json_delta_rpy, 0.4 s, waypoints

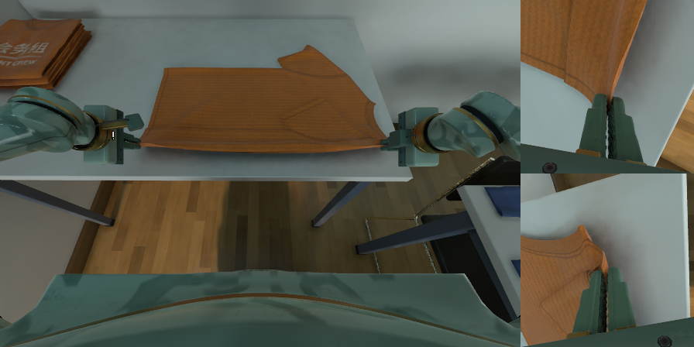R 461 -313 60, 46 0 -89, -89 0 -46, 4. L 466 311 61, 45 1 -89, -89 0 -45, 5. Base. Head 0 63. Camera 173 0 472, 45 0 -89, 0 -100 0

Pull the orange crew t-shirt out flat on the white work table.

{"right": {"position": {"x": -17.9, "y": 0.0, "z": -18.8}, "rotation": {"roll": 0.0, "pitch": 0.2, "yaw": 0.0}, "grip": 0.06}, "left": {"position": {"x": -18.7, "y": -0.1, "z": -18.5}, "rotation": {"roll": 0.0, "pitch": 0.3, "yaw": -0.1}, "grip": 0.06}, "base": {"forward": 0.1, "left": 0.0, "turn_left": 0.0}}
